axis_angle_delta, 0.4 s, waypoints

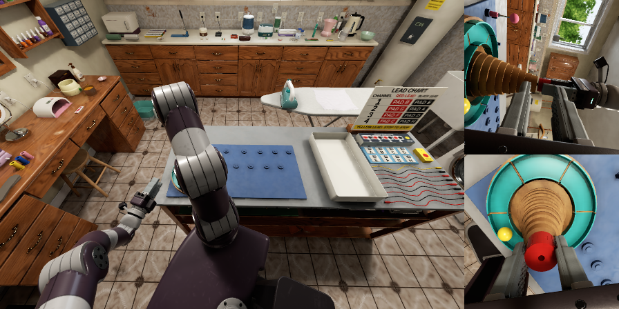R 349 -468 221, -1 0 -100, -1 -100 0, 35. L 407 -281 194, 6 -100 0, 0 0 100, 28. Base. Head -69 52. Camera -32 -72 851, 22 -57 -79, -93 -36 0

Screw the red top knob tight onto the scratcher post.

right position: 0.0 0.0 -0.3; rotation: -0.02 -0.01 -1.00 23.4; gripper: 3.0
left position: 0.0 0.0 0.0
base: 0.0 0.0 0.1
head: 0.1 0.0
